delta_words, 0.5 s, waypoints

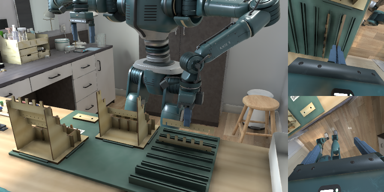R -283 175 1148, 0 100 0, -79 0 61, 110. L 146 398 740, -1 100 -1, 38 1 92, 3. Base. Camera 487, 0 38 93, 100 1 0

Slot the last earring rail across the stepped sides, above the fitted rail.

R right 0 tipaway 0 L left 48 up 80 away 6 tipaway 0 close 3 B500500500
